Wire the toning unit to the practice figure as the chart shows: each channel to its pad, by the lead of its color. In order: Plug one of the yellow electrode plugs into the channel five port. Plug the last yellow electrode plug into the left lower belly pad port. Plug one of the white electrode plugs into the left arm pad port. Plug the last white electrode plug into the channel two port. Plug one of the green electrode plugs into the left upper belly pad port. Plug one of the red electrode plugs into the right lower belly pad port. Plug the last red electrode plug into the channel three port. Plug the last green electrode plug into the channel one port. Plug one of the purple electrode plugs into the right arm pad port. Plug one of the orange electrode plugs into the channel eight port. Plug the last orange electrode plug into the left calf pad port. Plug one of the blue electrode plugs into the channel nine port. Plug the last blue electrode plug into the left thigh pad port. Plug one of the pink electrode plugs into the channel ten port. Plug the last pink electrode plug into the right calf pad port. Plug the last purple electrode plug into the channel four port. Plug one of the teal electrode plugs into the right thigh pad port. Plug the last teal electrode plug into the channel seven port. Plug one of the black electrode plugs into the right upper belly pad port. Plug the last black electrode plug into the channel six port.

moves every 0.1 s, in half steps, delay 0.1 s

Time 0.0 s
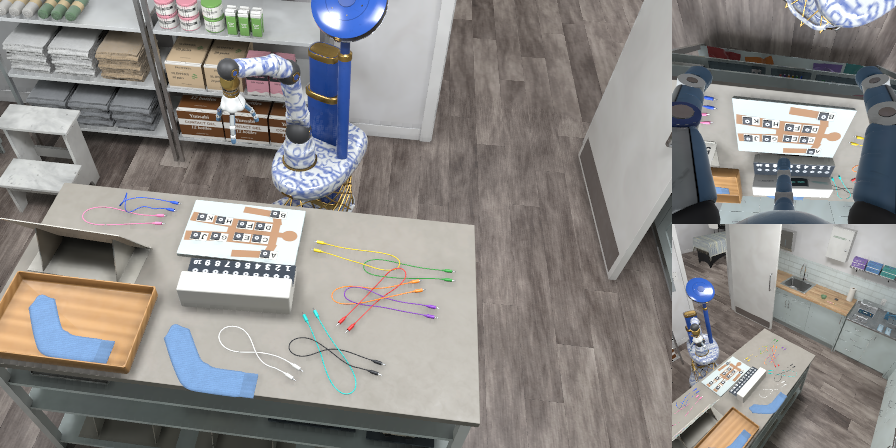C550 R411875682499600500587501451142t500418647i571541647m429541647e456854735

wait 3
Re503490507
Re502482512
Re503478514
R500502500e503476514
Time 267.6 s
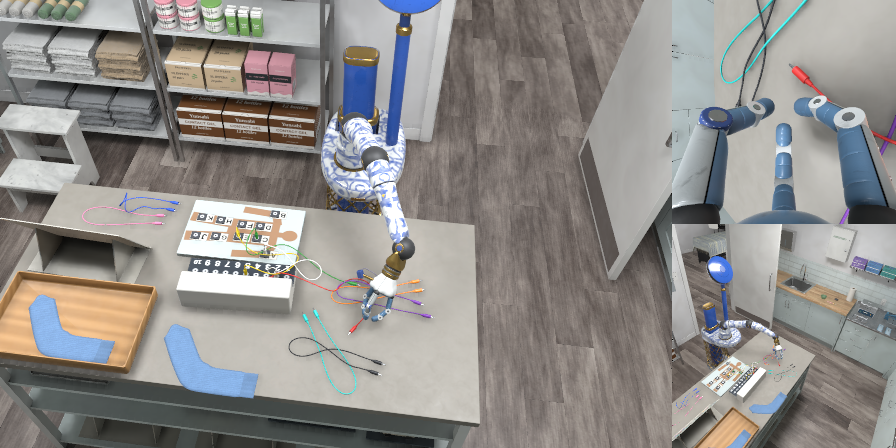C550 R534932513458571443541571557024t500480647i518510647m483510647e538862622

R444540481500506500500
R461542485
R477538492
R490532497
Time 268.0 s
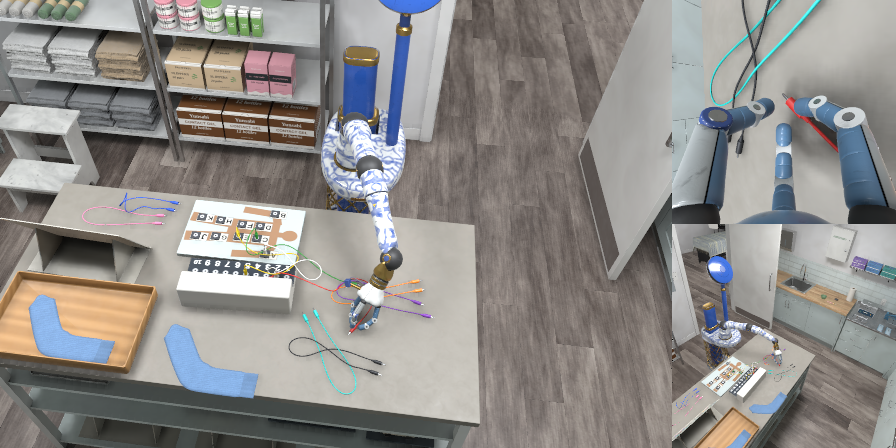C550 R525941510456571445543571557024t500480647i518510647m483510647e534870619

R498526500
R500520500
hold
Rm499504501
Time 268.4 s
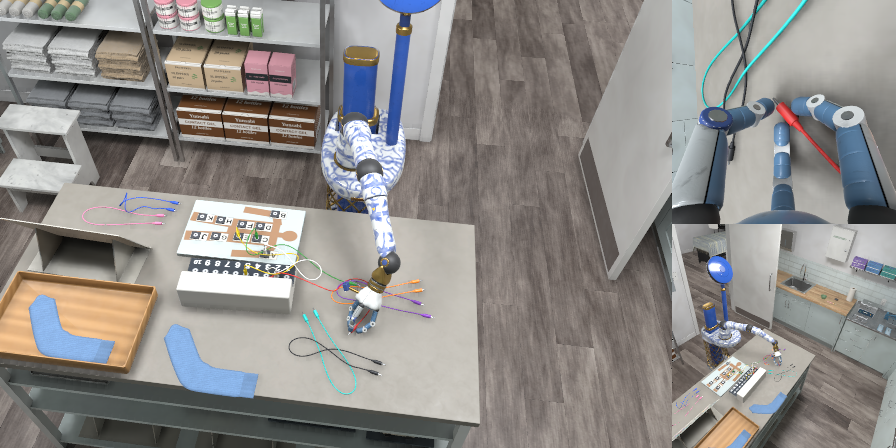C550 R525944510456570444543571556021t500480647i517506645m483506646e535872619

R498510500i500505501m499505501
Ri500506502m499506502
R498508500m499507502
R500500500i501507502m499508502
R502494502i501508502
Rm499508502
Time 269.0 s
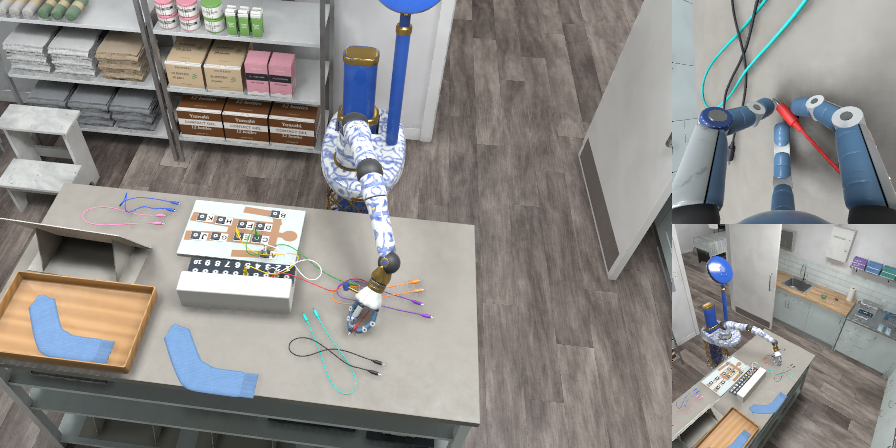C550 R524944510456570444543571556022t500480647i517509646m483509646e534871619

R502504502t500504500i498501501m502502501
R500512502t500506500i496497500m504497500
R500518502t500506500i496497500m504497500
R500516500t500506499i496498500m504498500
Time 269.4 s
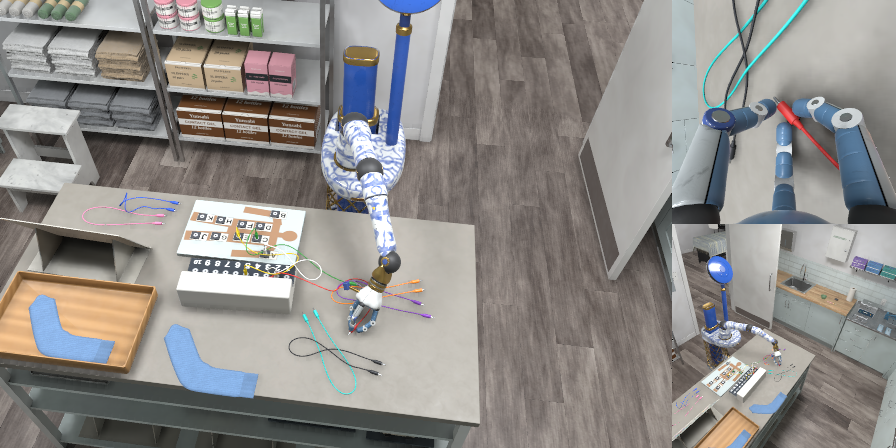C550 R525944510456570444543571556014t500485647i514507646m486506646e535871619

R498514498t500505500i496500501m504500501
R498512498t500506497i492499497m507499497
R498514498t500515491i481494489m518494489
Rt500523484i472489478m527489478
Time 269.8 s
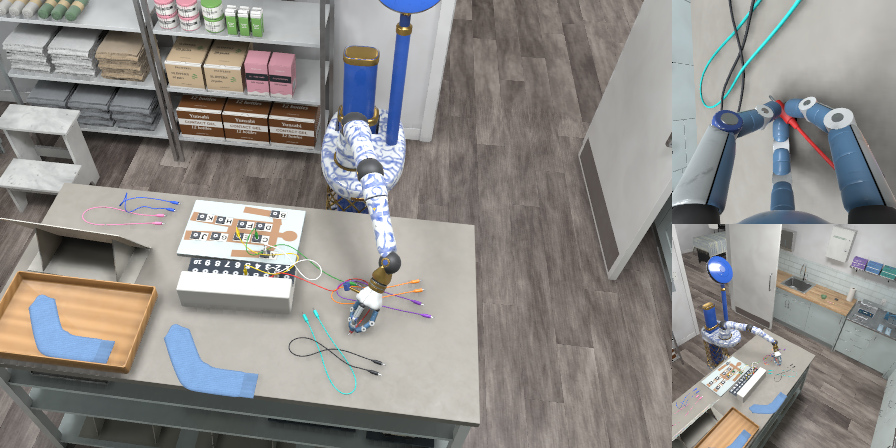C550 R525945510456570444542571556007t500489647i512502645m489502645e535872619

R498512500i472489479m527489479
R498514502502502498500t500520487i474491481m525491482
Ri474490481m526490481
Ri474490480
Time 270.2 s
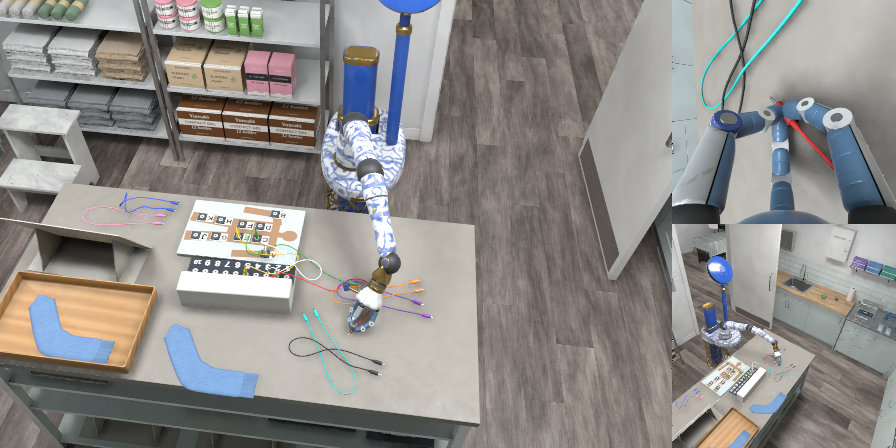C550 R525945510456570444543571555002t500492644i510501644m490501644e535872619

R500512500
R500502500
R500490500
R500480500
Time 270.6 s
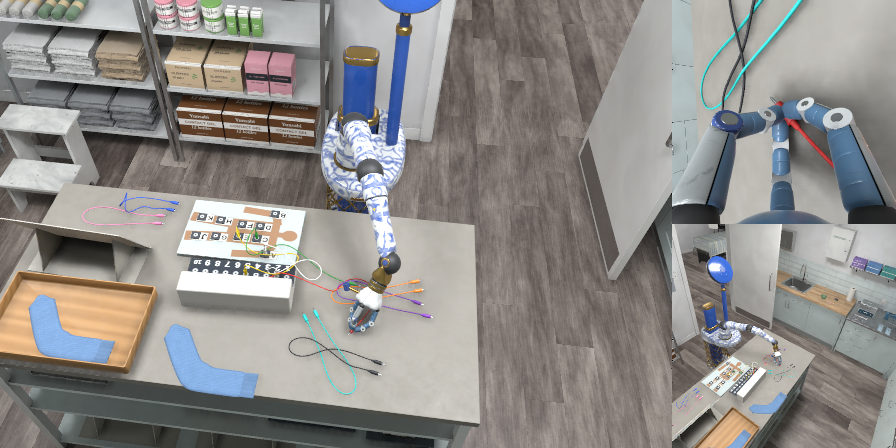C550 R525944510456571444543571556001t500494643i510501644m490501644e535871619

R498474502m526489480
R500482502
hold
hold
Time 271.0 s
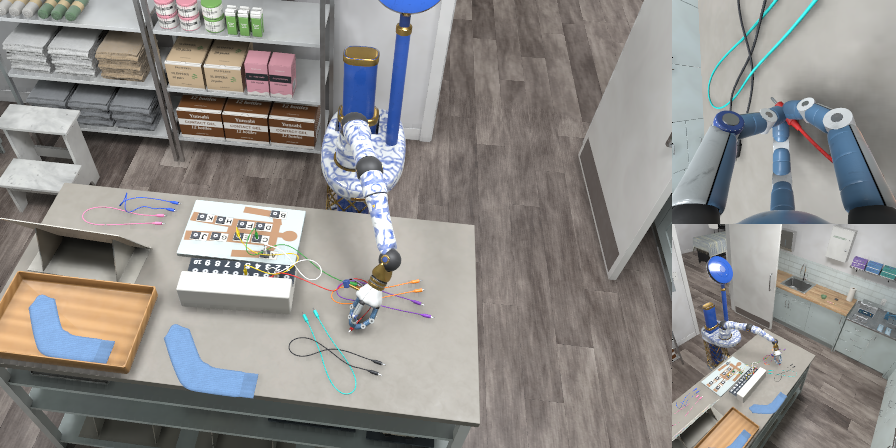C550 R525941510456571445543571556001t500494643i510501644m490502644e534869619

hold
R500470502
R500438504
R501414516498498502500
R502402526498498504500
